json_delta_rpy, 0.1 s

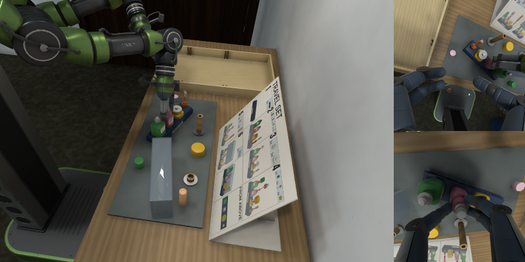R 492 118 100, 0 7 -100, -3 100 7, 18, tips 0 -18 145, 12 16 146, -12 17 146. L 420 285 204, 41 -11 -91, 21 -95 22, 42, tips 0 30 129, 12 -29 130, -12 -29 130. Base. Camera 653 -553 713, -5 69 -72, 99 13 5

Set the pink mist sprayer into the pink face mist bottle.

{"right": {"position": {"x": -0.6, "y": 0.3, "z": 0.0}, "rotation": {"roll": -0.1, "pitch": 0.0, "yaw": -11.1}, "grip": 0.02}}
